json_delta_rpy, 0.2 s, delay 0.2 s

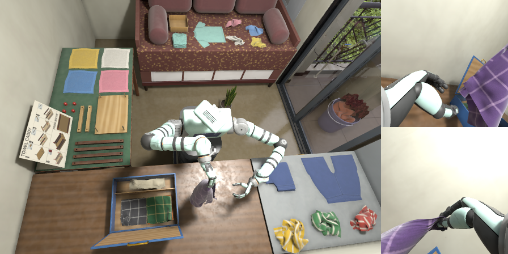R 524 -87 561, 58 -4 -81, 79 25 56, 0, tips 14 39 105, 20 45 106, 3 37 105. L 512 121 278, -16 -96 -23, -99 17 1, 41, tips 13 -13 105, 18 -66 105, 3 -66 105. Base. Camera 715 -296 1580, -44 13 -89, 10 99 9

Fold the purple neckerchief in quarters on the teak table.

{"right": {"position": {"x": 0.3, "y": -0.6, "z": 0.7}, "rotation": {"roll": 0.4, "pitch": 0.0, "yaw": 4.3}}, "left": {"position": {"x": -1.0, "y": -3.1, "z": 2.3}, "grip": 0.50}}
